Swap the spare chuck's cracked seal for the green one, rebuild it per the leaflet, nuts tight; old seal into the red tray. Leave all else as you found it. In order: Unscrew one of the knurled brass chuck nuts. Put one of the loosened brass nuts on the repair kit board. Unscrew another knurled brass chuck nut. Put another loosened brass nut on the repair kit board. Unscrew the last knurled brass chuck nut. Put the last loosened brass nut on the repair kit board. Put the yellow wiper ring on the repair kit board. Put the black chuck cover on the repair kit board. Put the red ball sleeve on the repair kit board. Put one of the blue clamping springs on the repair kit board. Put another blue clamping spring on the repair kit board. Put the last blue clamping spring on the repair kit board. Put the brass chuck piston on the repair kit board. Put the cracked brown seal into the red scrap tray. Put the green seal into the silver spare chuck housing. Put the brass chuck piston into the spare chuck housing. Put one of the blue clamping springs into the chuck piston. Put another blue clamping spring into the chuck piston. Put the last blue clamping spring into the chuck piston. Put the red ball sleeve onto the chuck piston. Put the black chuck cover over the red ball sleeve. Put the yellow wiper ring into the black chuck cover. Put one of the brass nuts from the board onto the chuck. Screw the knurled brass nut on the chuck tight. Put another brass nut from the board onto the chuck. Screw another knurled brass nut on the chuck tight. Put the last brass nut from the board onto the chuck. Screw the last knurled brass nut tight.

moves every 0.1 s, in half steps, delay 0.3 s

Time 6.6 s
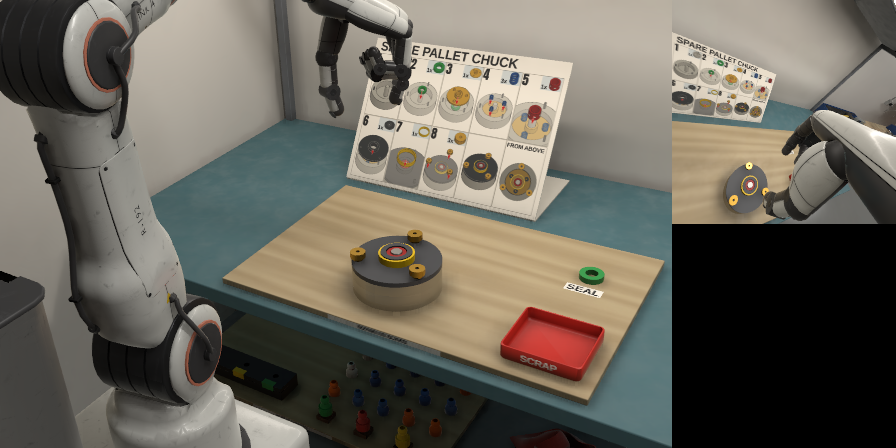C529 R506608539500600501595500531046t522517677i522608678m509562606r486557594l470555584e439550427

R497562501497558501500t500499500
R497562501497560501500t500502500i500493499m500500498r500501498l500501499
R496562503497560501500t500502500i499499500m500500499r499500500l501500500
R499558502497556501500t500505500
R497554501499548502500t499505500m500500501r500500501l500500501
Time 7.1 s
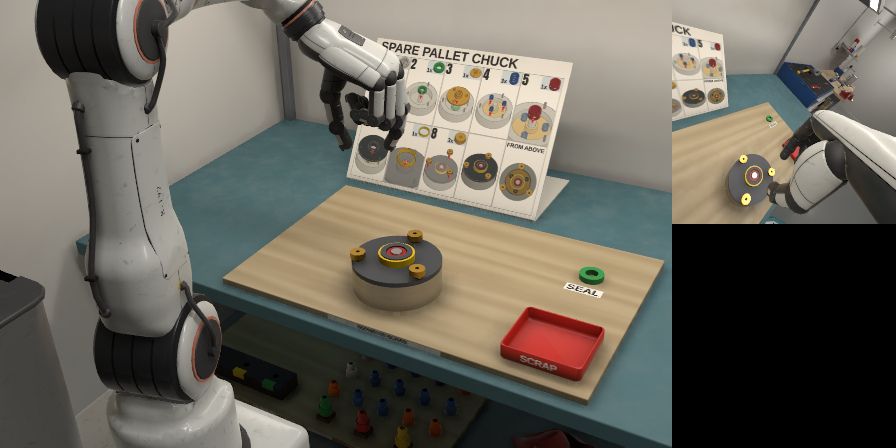C529 R506625540500600501597500476027t522531677i522598678m509562606r486557594l470555584e445549443

R498540499499536502500t500505499i500496499m499500500r500501499l500500499
R499526497499524502500t500502500i500500499m500500501r500501500l500501500
R501512498499512502500t500501500i500501500l501500500
Rr500500501
hold
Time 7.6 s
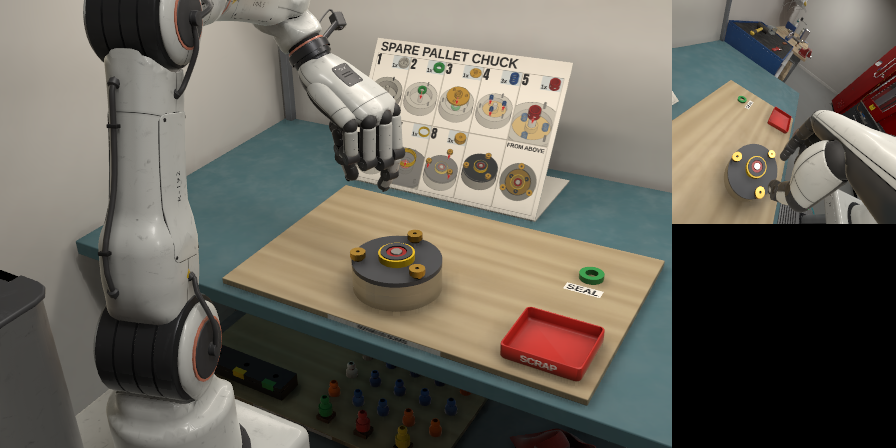C529 R505639541501600500576500435022t521535677i521596678m509562605r486557594l470555584e449552461

R499498497500500500500
hold
R499500497500506500500
R497504496500512500500
R497510496500526500500
R496518495500544500500
